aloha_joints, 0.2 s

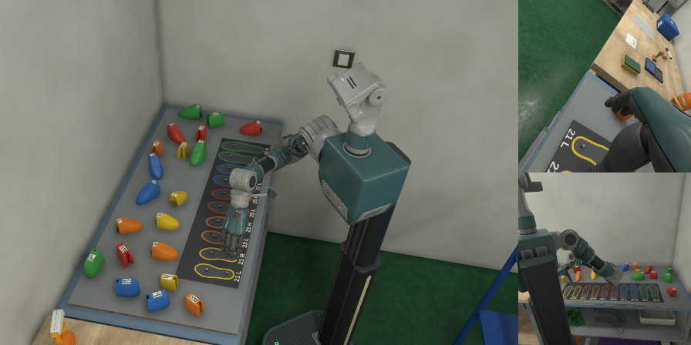R joints -19 40 -2 134 54 -71 -25, 330 -152 174, 0 2 -100, 60 80 2, 96, tips 15 -12 123, 21 106 124, 4 106 125, -13 107 122, -28 104 102. Torso joints 902. Base. Camera 842 810 1519, -37 -63 -68, -89 45 7
[-0.324, 0.706, -0.031, 2.342, 0.950, -1.231, -0.429, 1.00, 0.015, -0.012, 0.123, 0.021, 0.106, 0.124, 0.004, 0.106, 0.125, -0.013, 0.107, 0.122, -0.028, 0.104, 0.102, 0.902, 0.000, 0.000, 0.000]

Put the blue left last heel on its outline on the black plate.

[-0.334, 0.708, -0.024, 2.347, 0.951, -1.227, -0.432, 1.00, 0.015, -0.012, 0.123, 0.021, 0.106, 0.124, 0.004, 0.106, 0.125, -0.013, 0.107, 0.122, -0.028, 0.104, 0.102, 0.902, 0.040, 0.026, 0.079]
